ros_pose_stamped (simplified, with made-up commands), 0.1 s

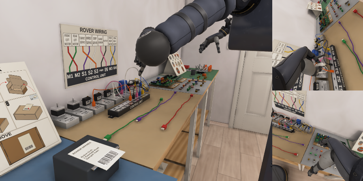R 466 -275 289, -13 32 -94, 92 39 0, 96, tips 15 -12 123, 21 106 124, 4 106 125, -13 107 122, -28 104 102. L 471 279 185, 27 18 -95, -75 65 -9, 3, tips 14 -32 125, 16 -55 126, 7 -44 64, -10 -42 57, -22 -41 52. Base. Camera -299 826 335, 80 -54 -25, -55 -83 2
right_pose: {position: {x: 0.4660, y: -0.2755, z: 0.2892}, orientation: {x: -0.543, y: -0.822, z: -0.096, w: 0.144}}
right_gripper: {position: 0.0960}
right_thumb: {thumb_x: 0.0150, thumb_y: -0.0121, thumb_z: 0.1231}
right_index: {index_x: 0.0211, index_y: 0.1057, index_z: 0.1242}
right_middle: {middle_x: 0.0040, middle_y: 0.1063, middle_z: 0.1253}
right_ring: {ring_x: -0.0125, ring_y: 0.1067, ring_z: 0.1216}
right_little: {little_x: -0.0281, little_y: 0.1044, little_z: 0.1022}
left_pose: {position: {x: 0.4709, y: 0.2795, z: 0.1847}, orientation: {x: -0.417, y: 0.894, z: 0.025, w: 0.161}}
left_gripper: {position: 0.0028}
left_thumb: {thumb_x: 0.0144, thumb_y: -0.0321, thumb_z: 0.1248}
left_index: {index_x: 0.0161, index_y: -0.0554, index_z: 0.1260}
left_middle: {middle_x: 0.0066, middle_y: -0.0445, middle_z: 0.0640}
left_ring: {ring_x: -0.0104, ring_y: -0.0424, ring_z: 0.0570}
left_little: {little_x: -0.0216, little_y: -0.0411, little_z: 0.0516}
base: {forward: 0.0000, left: 0.0000, turn_left: 0.000}

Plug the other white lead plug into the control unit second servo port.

right_pose: {position: {x: 0.4658, y: -0.2756, z: 0.2893}, orientation: {x: -0.543, y: -0.822, z: -0.096, w: 0.144}}
right_ring: {ring_x: -0.0126, ring_y: 0.1067, ring_z: 0.1216}
left_pose: {position: {x: 0.4772, y: 0.3139, z: 0.1724}, orientation: {x: -0.331, y: 0.900, z: 0.045, w: 0.281}}
left_gripper: {position: 0.0000}
left_thumb: {thumb_x: 0.0163, thumb_y: -0.0421, thumb_z: 0.1218}
left_index: {index_x: 0.0181, index_y: -0.0454, index_z: 0.1230}
left_middle: {middle_x: 0.0066, middle_y: -0.0444, middle_z: 0.0642}
left_ring: {ring_x: -0.0104, ring_y: -0.0423, ring_z: 0.0572}
left_little: {little_x: -0.0212, little_y: -0.0410, little_z: 0.0518}
base: {forward: 0.0001, left: 0.0001, turn_left: 0.000}
